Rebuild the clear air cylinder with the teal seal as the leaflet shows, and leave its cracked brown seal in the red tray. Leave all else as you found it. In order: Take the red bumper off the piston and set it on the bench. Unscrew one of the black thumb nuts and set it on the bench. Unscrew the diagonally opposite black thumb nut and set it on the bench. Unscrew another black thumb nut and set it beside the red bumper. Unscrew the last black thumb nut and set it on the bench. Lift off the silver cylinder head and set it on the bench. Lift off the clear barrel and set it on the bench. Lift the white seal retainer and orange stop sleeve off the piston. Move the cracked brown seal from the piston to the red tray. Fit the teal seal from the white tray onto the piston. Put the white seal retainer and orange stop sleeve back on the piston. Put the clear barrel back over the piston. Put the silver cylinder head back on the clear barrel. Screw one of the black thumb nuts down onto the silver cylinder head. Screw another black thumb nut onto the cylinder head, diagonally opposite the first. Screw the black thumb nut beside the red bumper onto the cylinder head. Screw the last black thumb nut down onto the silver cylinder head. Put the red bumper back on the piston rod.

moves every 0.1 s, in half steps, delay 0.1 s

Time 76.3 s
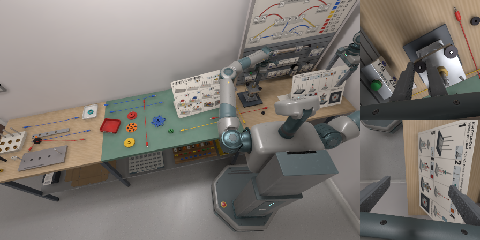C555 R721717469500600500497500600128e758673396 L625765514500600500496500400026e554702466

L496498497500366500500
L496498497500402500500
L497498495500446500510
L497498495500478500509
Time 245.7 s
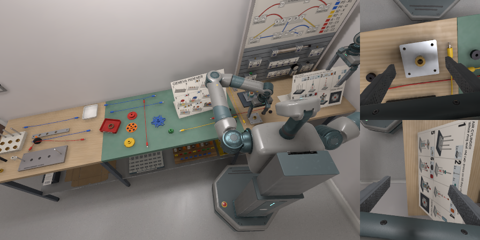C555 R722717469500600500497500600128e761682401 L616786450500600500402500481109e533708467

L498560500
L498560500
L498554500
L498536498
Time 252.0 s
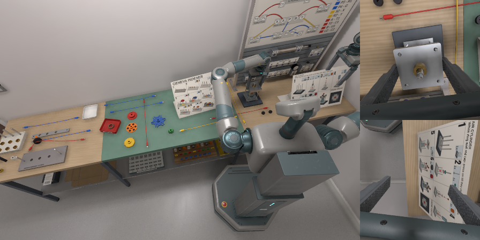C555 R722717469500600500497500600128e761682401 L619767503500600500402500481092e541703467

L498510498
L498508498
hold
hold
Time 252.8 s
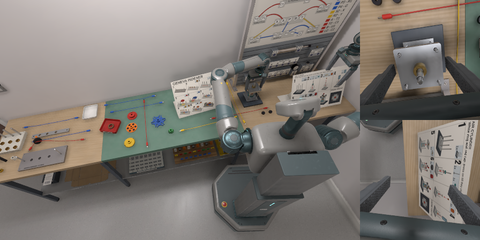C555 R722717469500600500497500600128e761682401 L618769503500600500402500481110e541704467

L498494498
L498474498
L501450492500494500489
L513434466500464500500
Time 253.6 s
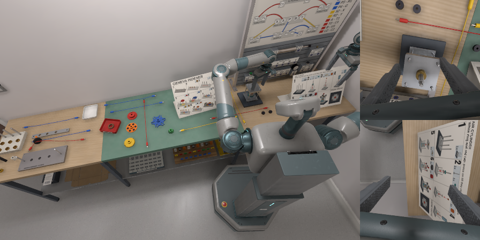C555 R722717469500600500497500600128e761682401 L623758494500600500417500445073e542694465

L536520407500374500500e542394459
L533546415498372500486e547424466
L532568418498372498500e552450475
L531582422500370498488e559464481
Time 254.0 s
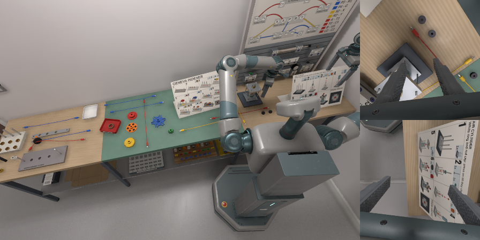C555 R722717469500600500497500600128e761682401 L630761479499600500473500404059e549675458

L531592422500370498500e568478484
L530596426500374498500e574486486
L521590443500402498500e567502492
L513576464500436500500e551514500
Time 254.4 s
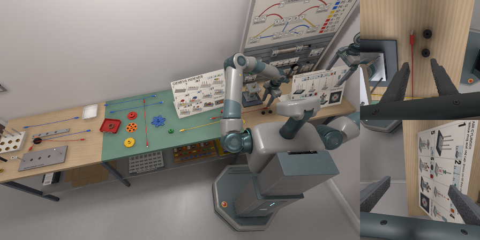C555 R722717469500600500497500600128e761682401 L636778466500600500549500413047e562669454

L503550482e530516504
L500526492498488500497
L499508496500496498500
hold
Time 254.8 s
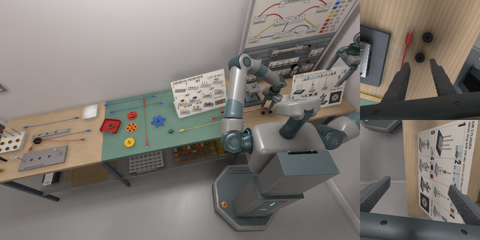C555 R721717469500600500497500600128e761682401 L636785464500600500560500420044e566671455

hold
hold
hold
hold
L498514500500500500496
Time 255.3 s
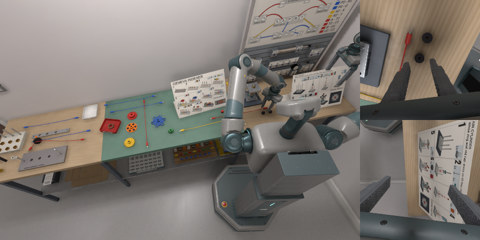C555 R722717469500600500497500600128e761682401 L637785464500600500560500420044e566671455

L498532500500500500495
L498552500
L500562500
L498562500
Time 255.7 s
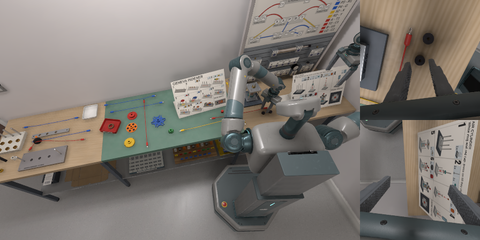C555 R722717469500600500497500600128e761682401 L637791464500600500560500420039e567673456

L498554500
L498536498
hold
hold
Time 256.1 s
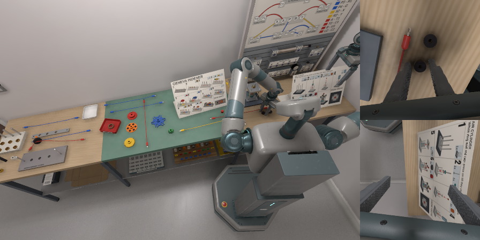C555 R722717469500600500497500600128e761682401 L636799464500600500560500420039e569679458

hold
hold
L498498498500500500462
hold
hold
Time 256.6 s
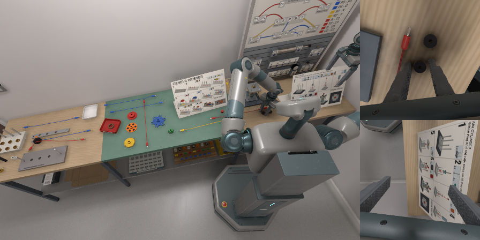C555 R722717469500600500497500600128e761682401 L636800464500600500560500420026e570679458

hold
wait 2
L498476498
L498452500500496500500
L490422508500478500500
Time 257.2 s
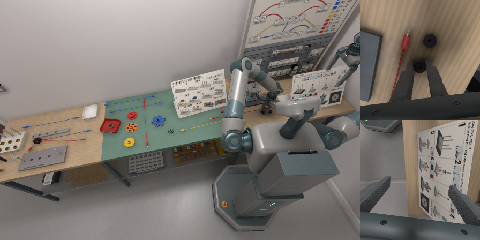C555 R722717469500600500497500600128e761682401 L637798464500600500560500420026e570679458

L480406521500454500500e470440476
L467406534500422500500e467434471
L457414545500396500500e469434468
L450424551500380500500e474438467
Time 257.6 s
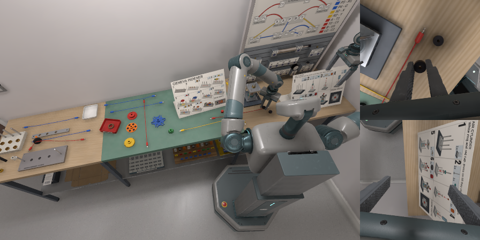C555 R722717469500600500497500600128e761682401 L633784468500600500581500441026e565670454

L448430557500374500500
L448430557500372500500
L448432557500370502500
L446430557500370502500e473468481
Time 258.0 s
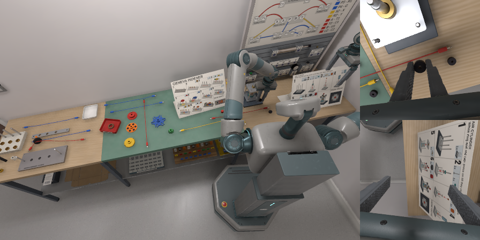C555 R722717469500600500497500600128e761682401 L625773477500600500600500508026e560659448

L446432557502370502500e458486494
L446432557502370500500e444500506
L448436557502374500500e445508510
L457456547500394500500e454520516
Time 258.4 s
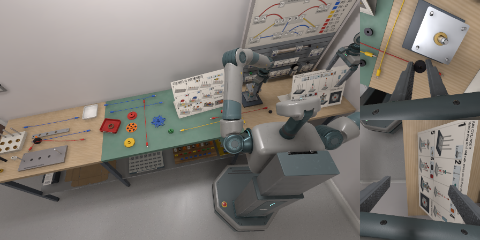C555 R722717469500600500497500600128e761682401 L617762487500600500568500574026e554655446

L465482532500418500500e470522517
L478498518500450502500e485518513
Le499510508
hold
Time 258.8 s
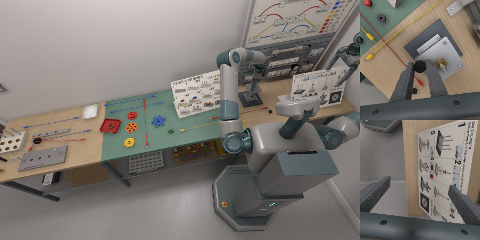C555 R722717469500600500497500600128e761682401 L612758493500600500529500596026e547657448

hold
hold
hold
L496510499
L496520499
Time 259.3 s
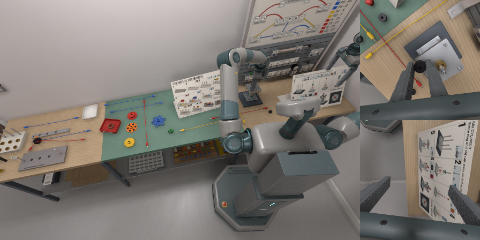C555 R722717469500600500497500600128e761682401 L612758493499600500528500596026e547657448

L496528499
L498530498
L498522498
hold
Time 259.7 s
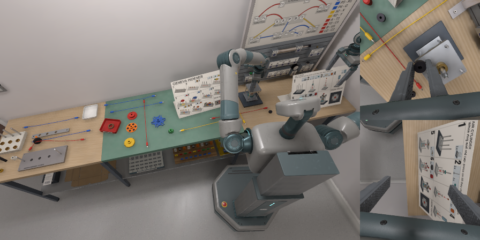C555 R722717469500600500497500600128e761682401 L611762493499600499528501596026e548659449

hold
hold
L498500498500500498500
L498500498500508498500
L498500498500544498500
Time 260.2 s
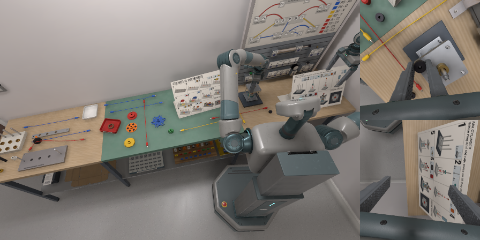C555 R722717469500600500497500600128e761682401 L611764493500600500528500596026e548660450

L498500498500588498500
L498500498500622498500
L498500498500638498500
L498500498500642498500
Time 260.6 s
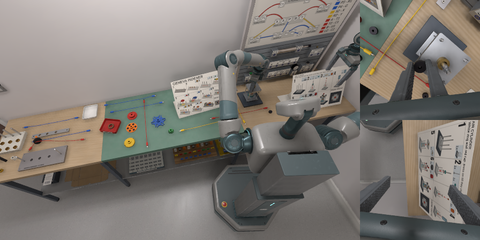C555 R722717469500600500497500600128e761682401 L611764493500600500569500573026e543665453

L498500498500644498500
L498500498500644498500e475550524
L498500498500644498500
L498500498500644500500
